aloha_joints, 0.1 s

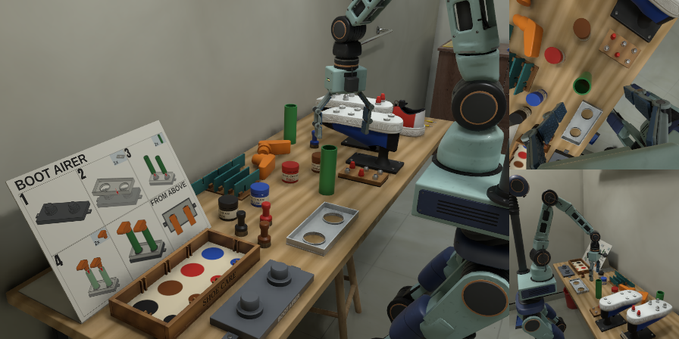R joints -12 10 -28 128 7 43 23, 371 -87 190, -1 0 -100, -70 -72 1, 124. Torso joints 359. Base. Camera -124 1157 663, 48 -78 -41, -85 -53 0
[-0.206, 0.179, -0.487, 2.236, 0.116, 0.758, 0.410, 0.90, 0.359, 0.000, 0.000, 0.000]

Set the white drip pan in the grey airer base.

[-0.314, 0.207, -0.457, 2.277, 0.140, 0.684, 0.692, 0.90, 0.359, 0.000, 0.000, 0.000]
